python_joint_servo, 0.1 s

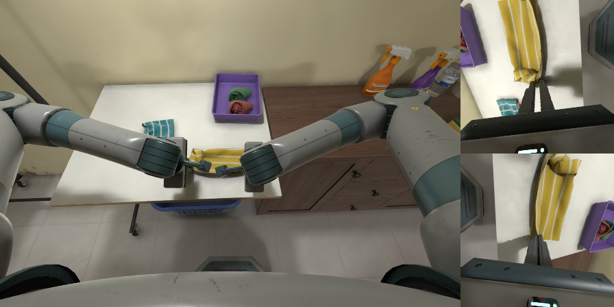R joints 72 23 -105 135 37 -99 24, 462 -62 852, 46 0 -89, 89 -1 46, 2. L joints 73 37 -104 141 38 -93 17, 464 142 863, 44 -1 -90, -90 0 -44, 12. Torso joints 733. Base. Head 0 56. Camera 126 1 1446, 56 0 -83, 0 -100 0
right.servo_j([1.254, 0.403, -1.825, 2.361, 0.654, -1.726, 0.418])
right.gripper.move(0.002)
left.servo_j([1.282, 0.644, -1.818, 2.458, 0.657, -1.625, 0.290])
left.gripper.move(0.012)
torso.move(0.733)
base.move(0.000, 0.000, 0.000)
head.move(0.000, 0.977)

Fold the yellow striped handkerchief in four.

right.gripper.move(0.012)
left.gripper.move(0.017)
head.move(0.003, 0.975)
